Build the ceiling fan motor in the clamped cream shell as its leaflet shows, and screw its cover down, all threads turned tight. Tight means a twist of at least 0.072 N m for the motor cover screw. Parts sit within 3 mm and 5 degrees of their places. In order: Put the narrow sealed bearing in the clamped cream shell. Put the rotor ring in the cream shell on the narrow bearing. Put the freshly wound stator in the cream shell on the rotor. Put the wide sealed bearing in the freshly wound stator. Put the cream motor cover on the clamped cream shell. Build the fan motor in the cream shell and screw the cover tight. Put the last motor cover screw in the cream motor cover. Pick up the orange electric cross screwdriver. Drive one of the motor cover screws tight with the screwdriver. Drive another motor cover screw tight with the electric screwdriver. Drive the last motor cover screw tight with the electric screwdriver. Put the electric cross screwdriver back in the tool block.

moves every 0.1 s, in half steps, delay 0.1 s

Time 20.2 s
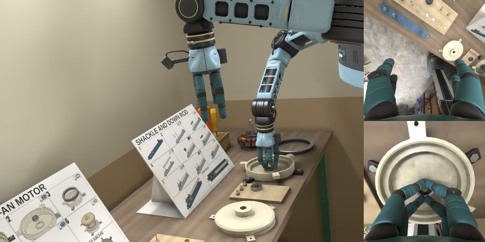C516 R557662631500600500555500583000t519497631i519508631m481507631r481495631e594560680 L507561486500600500496500600112t519566631i519434631m481434631r481566631e576522457

R502462502t500475503i500525502m500527502r500473502
R505442505t500457501i500540500m500541500r500457500
R509436511i500538499m500539499r500459499
R522450528t500475497i500525498
R532468548t500489498
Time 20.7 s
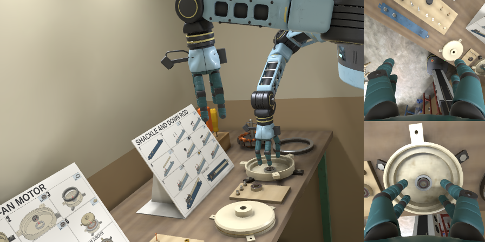C516 R557654632500600500555500583070t518457633i519543632m481543632r481457633e597556682 L507561487500600500497500600112t519566631i519434631m481434631r481566631e576522457

R550488578
R565500603
R578506623
R585508632
R588508636
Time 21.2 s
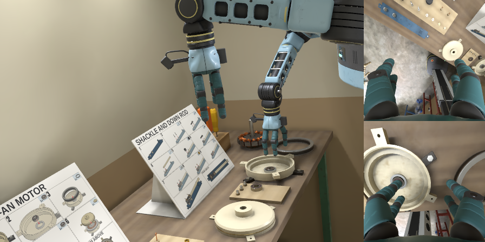C516 R568652650500600499555501584085t518449631i519550631m481550631r481449631e611548687 L507561487500600500496500600112t519566631i519434631m481434631r481566631e576522457

R588510636
R585510630e568456497
R578508621e556464495
R563506599e540472495
R547504573e530480496
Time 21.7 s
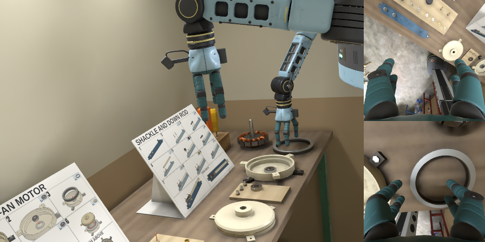C516 R585654676500600499555501584085t518449631i519550631m481551631r481449631e627537688 L507561487500600500496500600112t519566631i519434631m481434631r481566631e576522457

R530502543e516488498
R515500520
hold
hold
hold
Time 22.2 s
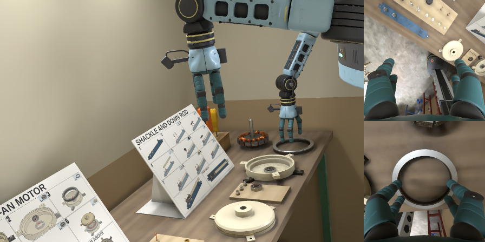C516 R590654683500600500555500583085t518449631i519550631m481551631r481449631e631535687 L507561487500600500496500600112t519566631i519434631m481434631r481566631e576522457

hold
hold
hold
R501498496
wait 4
R502500500
hold
hold
hold
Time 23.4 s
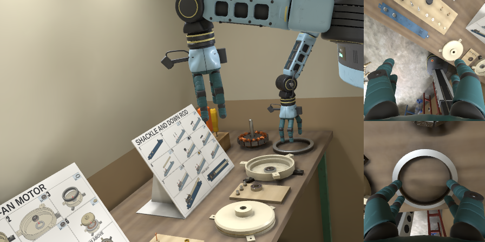C516 R590654683500600500555500583085t518449631i519550631m481551631r481449631e631535687 L507561487500600500496500600112t519566631i519434631m481434631r481566631e576522457

hold
R504512500t500496500i500504500m500504500r500496500
R506524499
R508542499
R506550497
R504546498
R504536498
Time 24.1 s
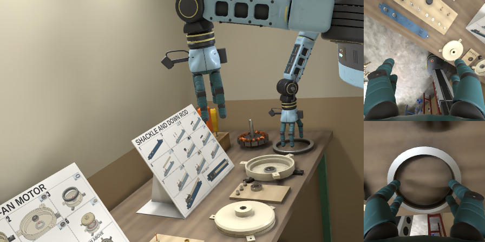C516 R591660683500600500555500583092t518446631i519554631m481554631r481446631e627538688 L507561487500600500496500600112t519566631i519434631m481434631r481566631e576522457

hold
R502510500
hold
R502500498500498500500
hold
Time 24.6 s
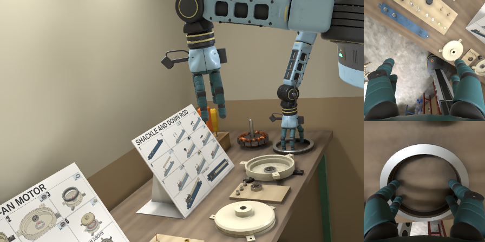C516 R591665683500600500555500583092t518446631i519554631m481554631r481446631e624541688 L507561487500600500497500600112t519566631i519434631m481434631r481566631e576522457

hold
R502498500
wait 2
Rt500497500i500503500m500503500r500497500
Rt500487497i500513497m500513497r500487497
Rt500473491i500528491m500527491r500473491
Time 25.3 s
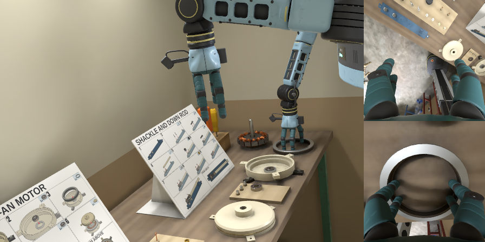C516 R591665683500600500554500584095t518444631i519555631m481556631r481444631e624541688 L507561487500600500496500600112t519566631i519434631m481434631r481566631e576522457

Rt500467485i500535484m500535484r500465484
Rt500465482i500535483m500537482r500466483
Ri500537480r500466481
Rt500464477i500541475m500542475r500463477
Rt501460471i500547467m500548467r500459470
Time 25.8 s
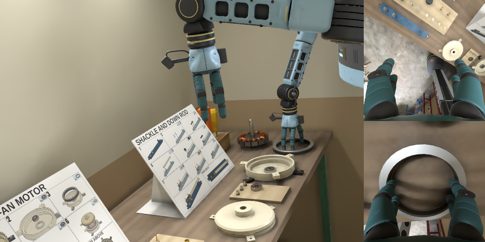C516 R591664683501600501555499584102t518438633i519557635m481556635r481438633e624540688 L507561487500600500497500600112t519566631i519434631m481434631r481566631e576522457

Rt501456466i500552460m500553459r500454464
Rt501453460i500556452m500557451r500451457
Rt501450455i500560443m500560442r500448449
R499494494t501450454i500561438m500562437r500445443
R497476490t501449452i500561436m500562436r500444438
R492456481i500561437
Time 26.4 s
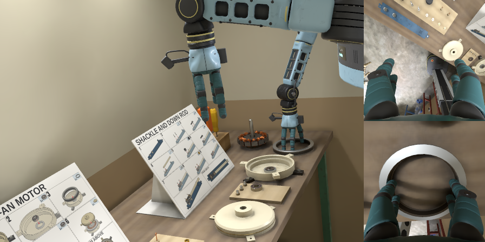C516 R591664683501600500554499584103t518438633i519557634m481556635r481439633e624540688 L507561487500600500497500600112t519566631i519434631m481434631r481566631e576522457

R482438466t502449452
R469432445
R457436427
R447448412
R439466401
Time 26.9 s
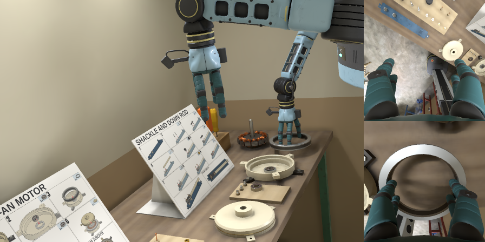C516 R586655676500600500554500584103t518438633i519556634m481556635r481438633e628536688 L508561487500600500496500600112t519566631i519434631m481434631r481566631e576522457

R434480393
R432488390
R431492388t503449452
R435492385
R433494387
